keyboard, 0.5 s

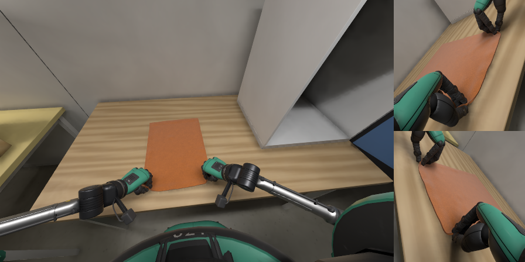R 49 557 225, -9 99 7, -73 -12 67, 0, tips 15 37 124, 22 48 125, 5 49 124, -13 47 122, -28 49 109. L -195 557 188, 6 99 9, -49 11 -86, 1, tips 16 -29 124, 22 -45 124, 6 -46 124, -13 -47 122, -28 -50 110. Base. Head -6 46. Camera 1373, 0 75 66, 100 -1 0

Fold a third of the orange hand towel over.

R> a5 f1 w5 i1 j1 L> d4 f1 w6 i1 x1
